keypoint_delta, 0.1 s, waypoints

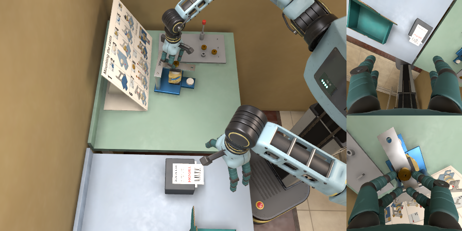R 17 994 794, 0 100 0, -53 0 -85, 29, tips 19 -23 131, 19 22 130, -19 12 127, -19 -11 127. L 158 753 260, 0 100 0, -43 0 90, 112, tips 19 66 131, 19 -66 131, -19 -66 131, -19 66 131. Camera 1139, 2 88 47, 100 -2 0

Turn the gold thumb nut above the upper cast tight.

R498500482453499508547499492t500499500i500499500m500511503r500488504 L499500500500501501502501501
